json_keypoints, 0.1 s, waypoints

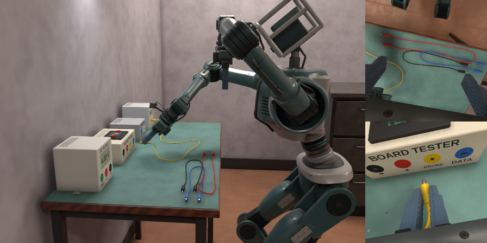R 616 -72 845, 70 6 -72, 7 -100 -1, 11. L 282 61 1112, 0 0 -100, 0 100 0, 110. Base. Camera 288 1343 1280, 11 -96 -24, -99 -12 -1
{"right": {"points": [532.4, -79.4, 931.1, 614.8, -56.9, 845.5, 617.0, -87.7, 845.1]}, "left": {"points": [281.6, 61.6, 1231.7, 281.8, 126.4, 1111.6, 281.8, -3.6, 1111.8]}, "base": [0.0, 0.0, 0.000]}

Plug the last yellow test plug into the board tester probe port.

{"right": {"points": [558.9, -85.4, 914.5, 643.2, -73.1, 829.4, 643.5, -93.1, 829.2]}, "left": {"points": [281.7, 61.6, 1231.7, 281.9, 126.4, 1111.6, 281.9, -3.6, 1111.8]}, "base": [0.3, -0.1, 0.001]}
